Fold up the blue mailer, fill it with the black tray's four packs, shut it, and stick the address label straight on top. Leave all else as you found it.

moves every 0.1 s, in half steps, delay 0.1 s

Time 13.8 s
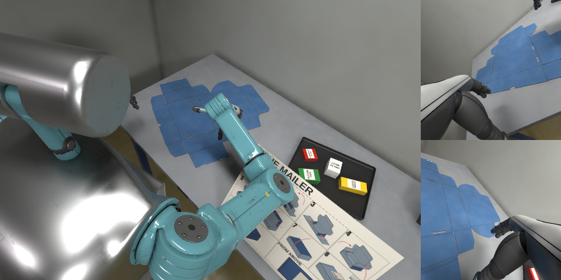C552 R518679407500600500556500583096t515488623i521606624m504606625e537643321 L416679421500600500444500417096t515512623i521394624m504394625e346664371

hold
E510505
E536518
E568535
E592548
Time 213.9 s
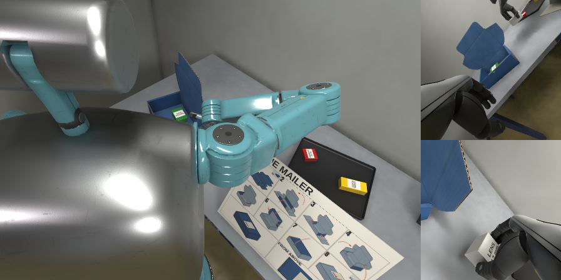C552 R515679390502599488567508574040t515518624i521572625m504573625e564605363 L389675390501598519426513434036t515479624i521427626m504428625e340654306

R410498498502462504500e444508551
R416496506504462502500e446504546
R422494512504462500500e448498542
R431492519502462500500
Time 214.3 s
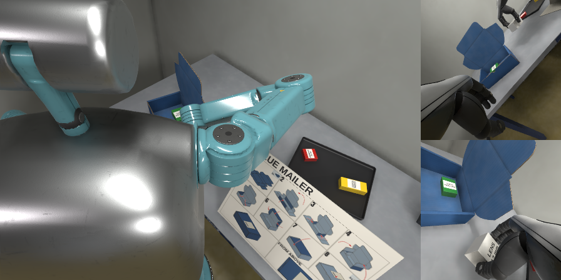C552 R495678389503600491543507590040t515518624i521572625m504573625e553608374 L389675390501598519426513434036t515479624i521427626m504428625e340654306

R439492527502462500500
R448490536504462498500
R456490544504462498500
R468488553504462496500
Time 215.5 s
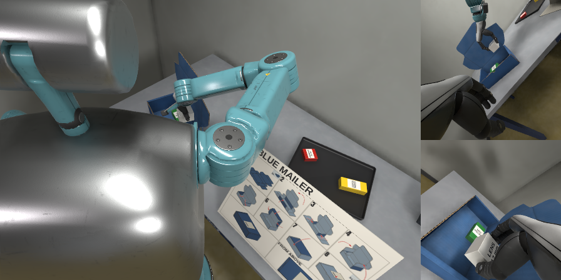C552 R475677423515599506462500593040t515518624i521572625m504573625e542599382 L389675390501598519426513435036t515479624i521427626m504428625e340654306

R498518510
hold
hold
hold
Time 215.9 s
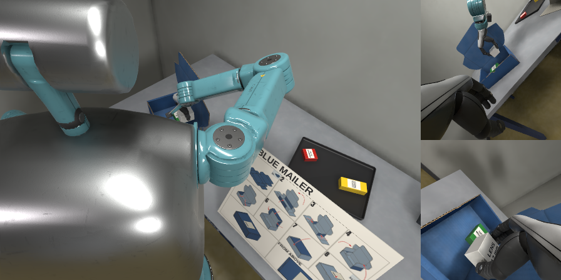C552 R475682428516598508456500590040t515518624i521572625m504573625e540601383 L389675390501598519426513435036t515479624i521427626m504428625e340654306

R500534500
R500570500
R500588498
R500580500e480550499
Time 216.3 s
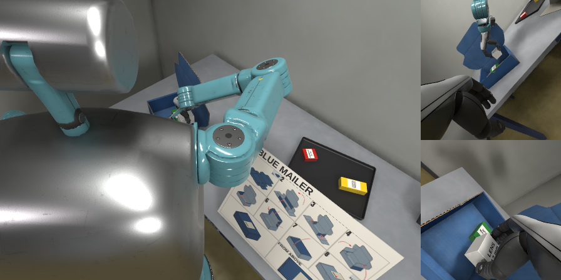C552 R475689428516598507456500590040t515518624i521572625m504573625e539606383 L389675390501598519426513435036t515479624i521427626m504428625e340654306

R502560500e484534499
R500538500t500515497i500491498m500495499
R500518498t500505500i500497500m500498500
Rt500499500i500501500m500501500
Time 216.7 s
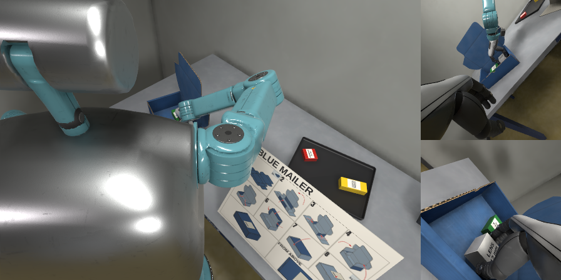C552 R475702428516598507456500590040t515518624i521573625m504573625e536614382 L389675390501598519426513435036t515479624i521427626m504428625e340654306

Rt500499500
Rt500499500i500502500m500502500
R500500500t500498500i500502500m500503500
Rt500496500i500506500m500506500
hold
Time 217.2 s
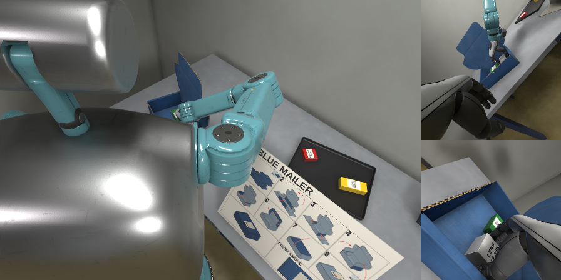C552 R475703427516598508456500590046t514515625i521575625m504576625e536614382 L389675390501598519426513435036t515479624i521427626m504428625e340654306

Rt501499500
hold
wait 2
R500462500
R500424500
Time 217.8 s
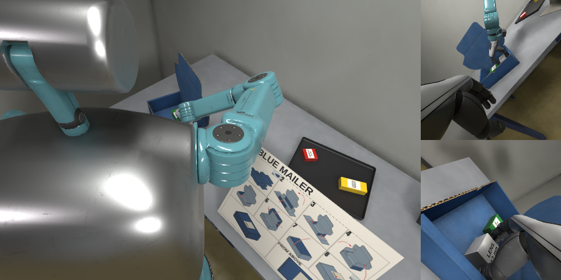C552 R475703428516598508456500590052t515513624i521580625m504580625e536614382 L389675390501598519426513435036t515479624i521427626m504428625e340654306

R500402498e522434503
R499406486498504500500t500498500i500503500m500502500e520436501
R504424454496516500500t500492500i500508500m500508500e518456497
R504448422494530500500t500487500i500513500m500513500e514480495
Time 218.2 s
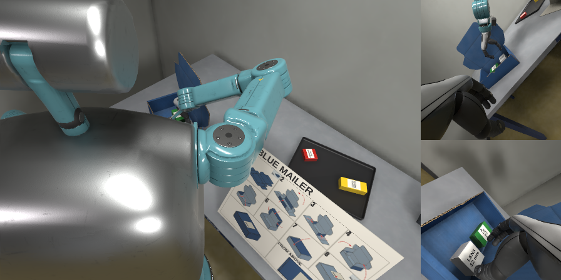C552 R475685426515599508457500590053t515513624i521581625m504581625e540603383 L389675390501598519426513435036t515479624i521427626m504428625e340654306

R506474402494536500500t500483500i500516500m500517500e502502498
R507494396494540500500t500483499i500516499m500518500e490516502
R511508399494540498500t500487499i500512499m500513500
R518512409494540498500
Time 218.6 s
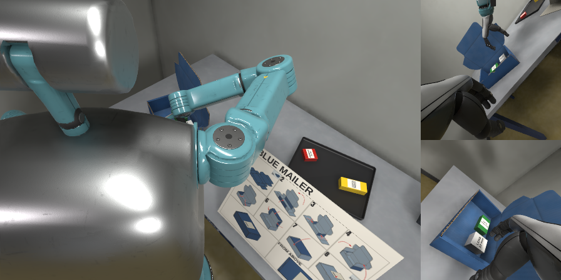C552 R476678407515599500480503598089t515495625i521599625m504599626e542602382 L389675390501598519426513435036t515479624i521427626m504428625e340654306

R529512425494540500500
R539510440494540500500
R552510456494540500500e521516485
R559508467494540498500
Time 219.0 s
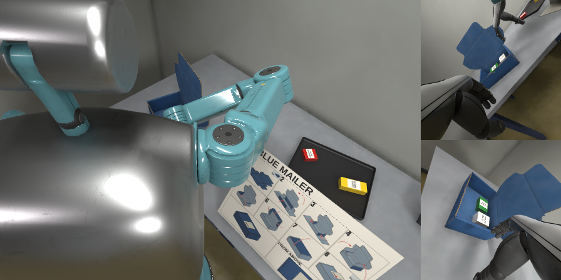C552 R482680391514599492509507599096t515488623i521605624m504606626e542609381 L389675390501598519426513435036t515479624i521427626m504428625e340654306

R567506477494540498500
R573504487494540500500
R580504494494540500500
R584504500496538498500e556484455
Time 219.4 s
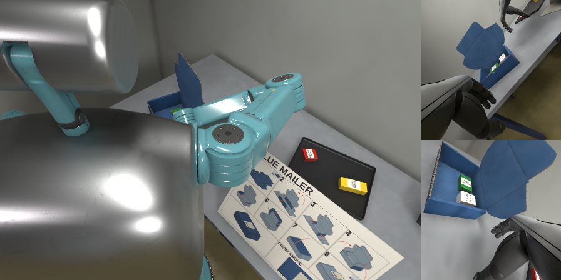C552 R495681385510598485537511592096t515488623i521605624m504606626e551610375 L389675390501598519426513435036t515479624i521427626m504428625e340654306

R588502508496538498500
R593500514496540498500
R597500518496540500500
R599500518498538500500
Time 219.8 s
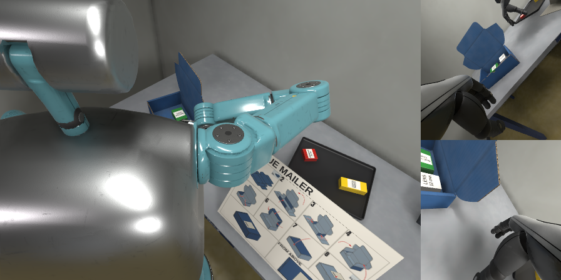C552 R514681386505598479562513577096t515488623i521605624m504606626e563607364 L389675390501598519426514435036t515479624i521427626m504428625e340654306

R603500517498538498500
R605500513498540498500e534478448
R609498509498540498500
R610496505500538498500
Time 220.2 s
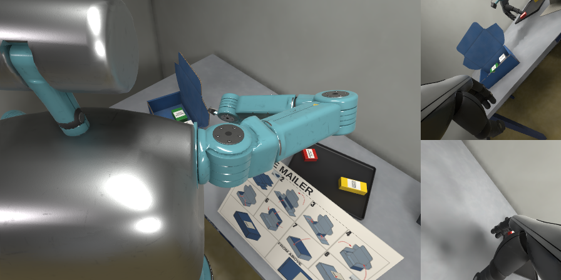C552 R535682390499597476581515556096t515488623i521605624m504606626e573603351 L389675390501598519426513435036t515479624i521427626m504428625e340654306

R612496497500538496500
R614498491502536496500
R611498485502534496500
R611496479504532496500
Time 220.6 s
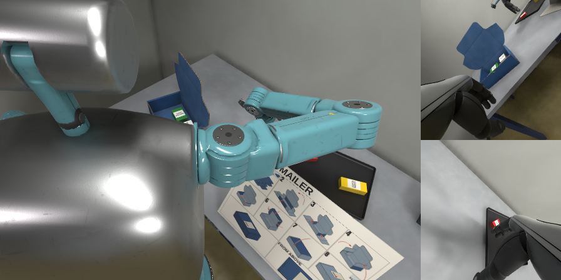C552 R559681389494597477594513532096t515488623i521605624m504606626e578600339 L389675390501598519426513435036t515479624i521427626m504428625e340654306

R609494473504530494500
R607494467504528494500
R604494461504526494500
R604494455506524494500
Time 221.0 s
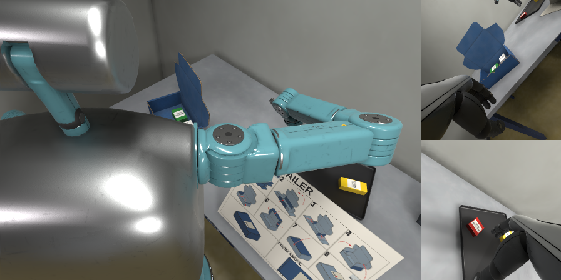C552 R582680384492598481599510510096t515488623i521605624m504606626e581598328 L389675390501598519426513435036t515479624i521427626m504428625e340654306

R600492451506522494500
R600494449506522492500
R600496449506522492500
R598500448506520494500e500500464 Le502500500
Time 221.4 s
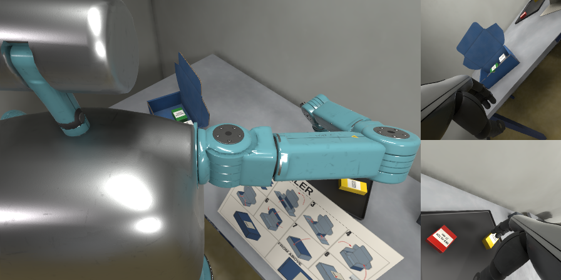C552 R603679374493599486600506493096t515488623i521605624m504606626e582596317 L389675390501598519426513435036t515479624i521427626m504428625e340654306

R598506448508520494500
R596516450508520492500
R586538454504518494500
R570552463504516496500
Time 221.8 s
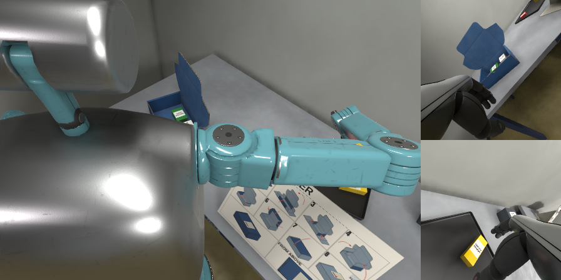C552 R624680363496600492598502478096t515488623i521605624m504606626e582596312 L389675390501598519426513435036t515479624i521427626m504428625e340654306

R541538480
R514514493
R500502500500500498500
hold
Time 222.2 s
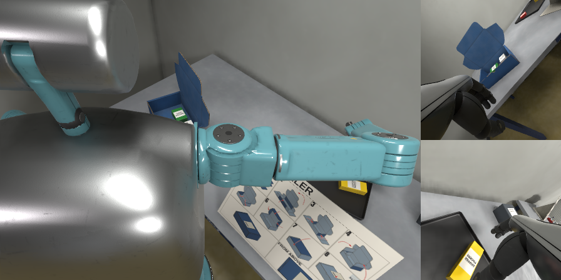C552 R634687359497600494596501471096t515488623i521605624m504606626e582597316 L389675390501598519426513434036t515479624i521427626m504428625e340654306

hold
hold
hold
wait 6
R500506500
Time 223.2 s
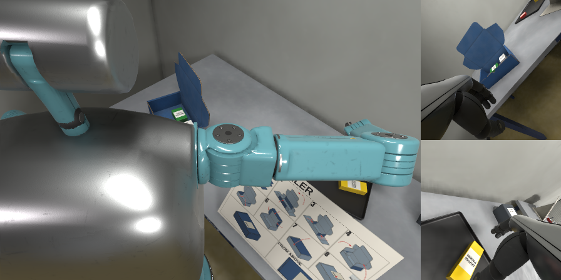C552 R634687359498600493596500471096t515488623i521605624m504606626e582597316 L389675390501598519426513435036t515479624i521427626m504428625e340654306

R500542498
R500576498t500501500
R500578500
R500556500
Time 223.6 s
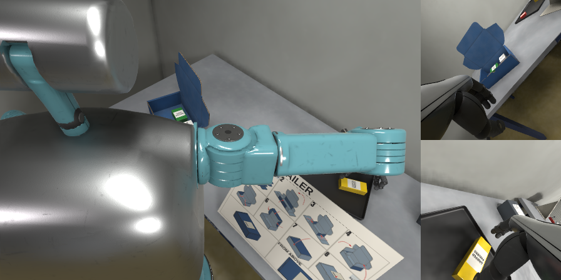C552 R634698358497600493596501471096t515489623i521605624m504606626e582600322 L389675390501598519426513435036t515479624i521427626m504428625e340654306

R500528498
hold
hold
Rt500507501i500494501m500498499
Rt500510501i500492501m500496499
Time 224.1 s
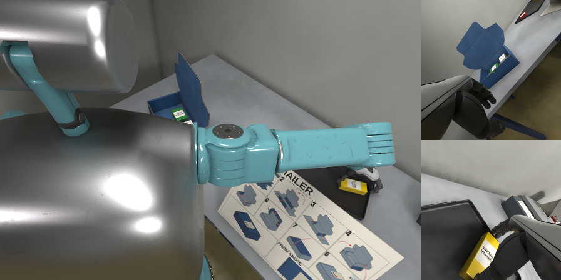C552 R634703358498600493596500471096t515489623i521605624m504606626e581603328 L389675390501598519426513435036t515479624i521427626m504428625e340654306

Ri500493501m500496500
R500502500500502500500t500507500i500495500m500494500
Rt500501500i501500500m500494500
Rm500495500
